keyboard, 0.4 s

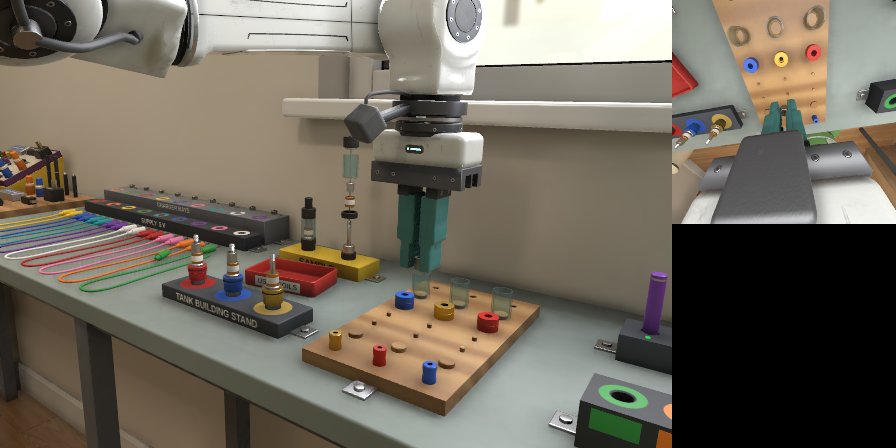R 87 149 507, -1 100 0, 80 0 -59, 11. Base. Camera 246, 0 23 97, 100 -2 0

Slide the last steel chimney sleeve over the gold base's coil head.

> a78 r11 w26 x3
